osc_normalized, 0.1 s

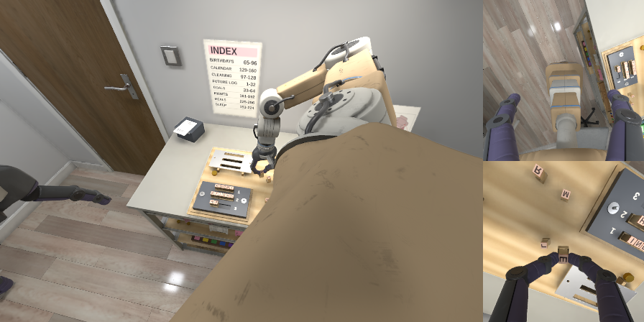R 197 -489 112, 0 -1 -100, 73 69 0, 8, tips 0 -13 145, 0 12 146. L 347 -2 409, 0 0 -100, 0 -100 0, 126, tips 0 75 146, 0 -74 147. Base. Head -60 50. Camera 53 -71 698, 32 -56 -77, -87 -50 0

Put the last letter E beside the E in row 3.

[0.077, 0.164, -0.001, 0.004, 0.002, 0.258, 1.00, 0.000, 0.000, 0.000, 0.000, 0.000, 0.000, 0.000, 0.002, 0.000, 0.000, 0.000, 0.000, -1.00, 0.000, 0.000, 0.000, 0.000, 0.000, 0.000, 0.000, 0.000, 0.000, 0.000, 0.000]
